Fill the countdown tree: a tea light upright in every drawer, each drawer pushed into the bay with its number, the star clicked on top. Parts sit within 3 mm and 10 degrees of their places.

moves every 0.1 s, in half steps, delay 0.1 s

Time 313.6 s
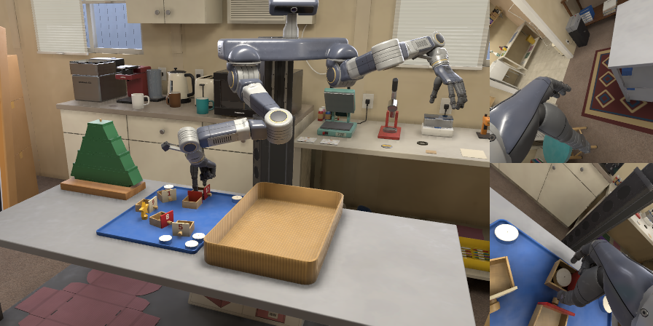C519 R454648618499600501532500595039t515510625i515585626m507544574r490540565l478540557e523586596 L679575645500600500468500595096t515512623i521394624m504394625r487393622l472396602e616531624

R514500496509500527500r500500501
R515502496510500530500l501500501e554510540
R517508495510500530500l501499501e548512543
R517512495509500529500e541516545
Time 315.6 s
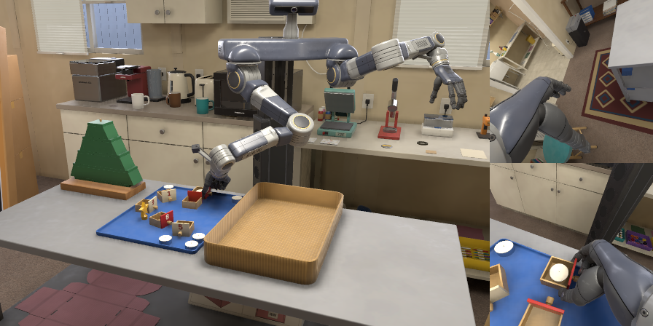C519 R460652618456588515532500595031t515515625i515579626m507544573r490540565l479539558e542594615 L679575645500600500468500595096t515512623i521394624m504394625r487393622l472396602e616531624

Rt503535490i504464489m500500497r500500497
Rm500500497r500500497l501501498
Rm500500497r500500497l500501498
Rm500500497r500500497l500500498
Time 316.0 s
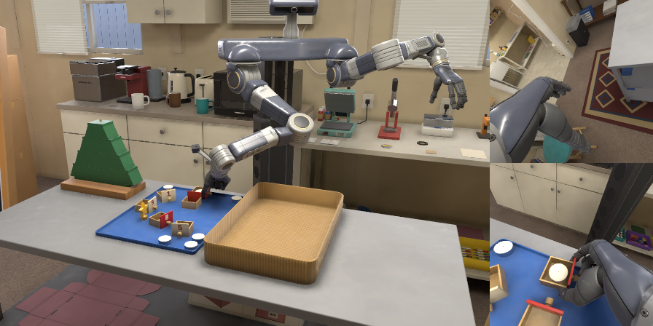C519 R460652617456588515532500595030t515516624i518578626m507544569r490540561l479540555e542594615 L679575645500600500468500595096t515512623i521394624m504394625r487393622l472396602e616531624

R499498498m500500497l500500498
R499486498m500500497r500501497l500501498
R498470501
R487452507501494502500t505534490m500501497l500501498
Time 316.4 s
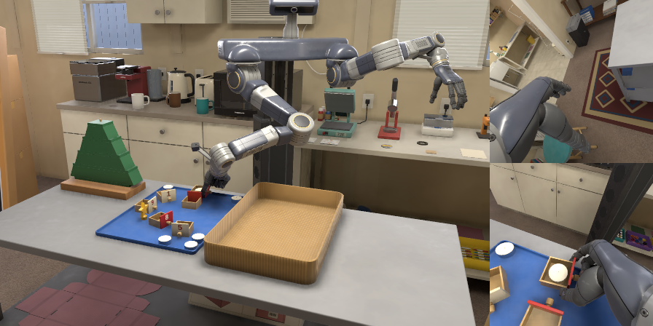C519 R460650617456588515532500595030t514516624i518578626m507544565r490541558l479541553e542594615 L679575645500600500468500595096t515512623i521394624m504394625r487393622l472396602e616531624

R473442515501484502500r499501499e510490506
R451442527500474500500
R434444540500468500500
R425444544501464502500t505534490r500501499l500501499
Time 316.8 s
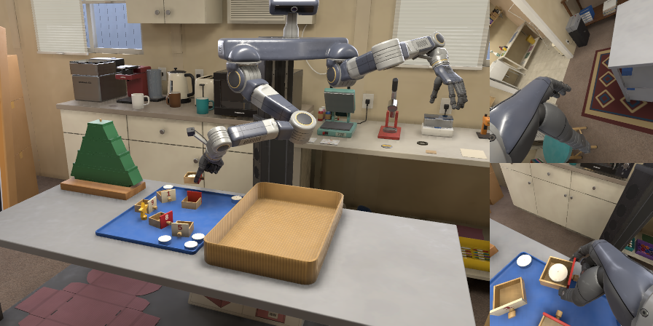C519 R451637622454588508517500598030t515516624i518578626m507545563r490542557l478541551e544592616 L679575645500600500468500595096t515512623i521394624m504394625r487393622l472396602e616530624

R425444544501462502500
R425444544502462501500e473514482
R427446544500462500500
R425446544500464500500
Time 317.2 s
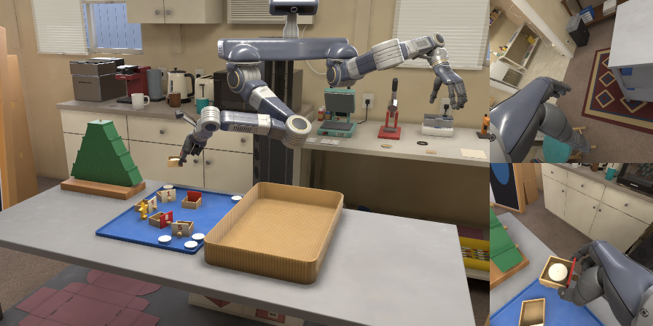C519 R434624632454588494489500599030t517516624i518578626m507545563r490542556l478542550e539596614 L679575645500600500468500595096t515512623i521394624m504394625r487393622l472396602e616531624

R423444545501464502500
R424446542501462502500
R424448542501462502500
R422452543501462502500t505534490r500501500
